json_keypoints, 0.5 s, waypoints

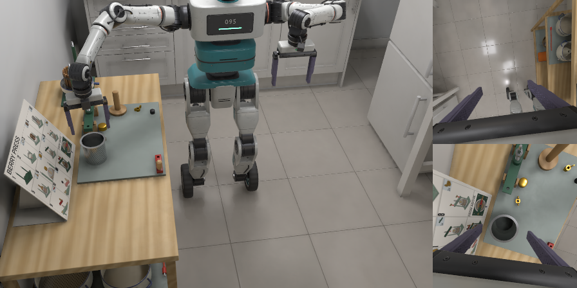R 472 -611 169, -1 0 -100, -17 99 0, 126. L 494 181 334, 0 0 -100, 0 -100 0, 128. Base. Camera 1976 -364 1354, -74 13 -66, 16 99 1
{"right": {"points": [473.5, -611.1, 288.8, 484.5, -683.2, 168.8, 460.2, -539.5, 168.8]}, "left": {"points": [493.9, 181.2, 453.6, 493.7, 107.2, 333.6, 493.6, 255.2, 333.6]}, "base": [0.0, 0.0, 0.000]}

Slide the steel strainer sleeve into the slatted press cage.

{"right": {"points": [471.7, -611.2, 289.8, 483.0, -683.2, 169.8, 458.8, -539.6, 169.7]}, "left": {"points": [491.7, 181.2, 454.6, 491.9, 107.2, 334.6, 491.8, 255.2, 334.7]}, "base": [9.6, 0.0, 0.001]}
